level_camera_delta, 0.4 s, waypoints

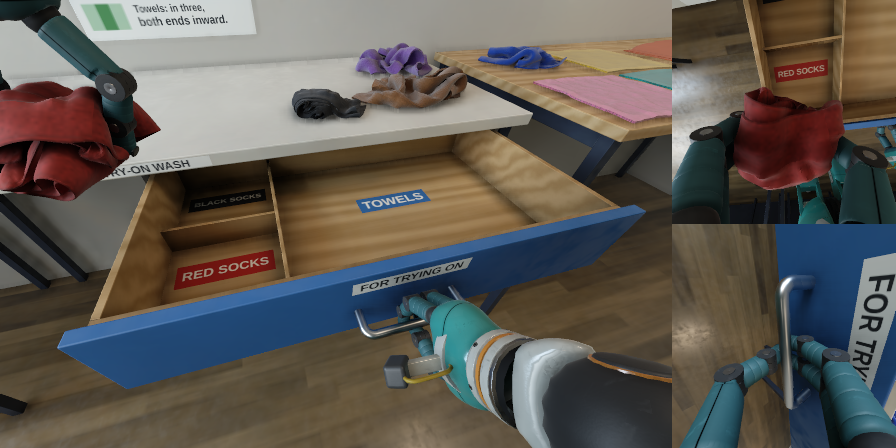R 102 337 168, -16 76 63, -19 -65 74, 0, tips 0 -4 143, 12 3 146, -12 4 146. L -228 109 225, 0 100 0, 100 0 8, 46, tips 0 36 145, 12 -27 147, -12 -27 146. Base. Head -14 43. Camera 1044, 0 68 73, 100 0 0

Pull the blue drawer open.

R504496483500500500500t500517489i500485492m500484492 L500499499500500500499t500500500i500500499m500500499 B500500500
